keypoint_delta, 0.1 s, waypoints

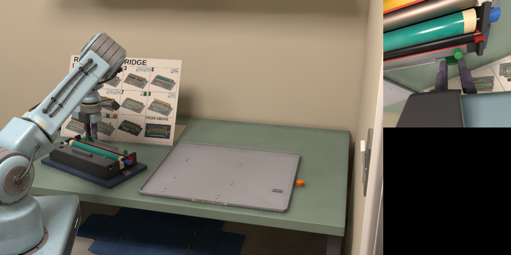R -337 686 1647, 0 100 0, -80 0 60, 19. Base. Camera 1529, -1 37 93, 100 2 0

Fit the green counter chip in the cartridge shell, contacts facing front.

R498503500498499503507500496 B500500500
